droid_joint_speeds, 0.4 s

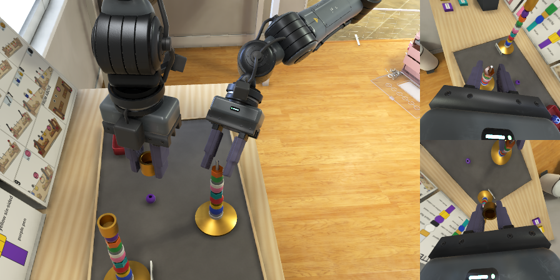R joints 127 19 -141 86 -54 37 -165, 572 -212 285, 0 0 -100, 67 74 0, 29. L joints 55 27 -72 103 -36 -35 -102, 536 -80 179, 50 -61 -62, -77 -64 1, 33. Torso joints 529. Base. Camera 973 -292 738, -64 29 -71, 41 91 0

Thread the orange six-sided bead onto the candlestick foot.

[0.00, 0.00, 0.00, 0.00, 0.00, 0.00, 0.00, 1.00, -0.02, 0.11, 0.02, 0.16, -0.03, -0.02, 0.05, 0.65, 0.000, 0.000, 0.000, 0.000]
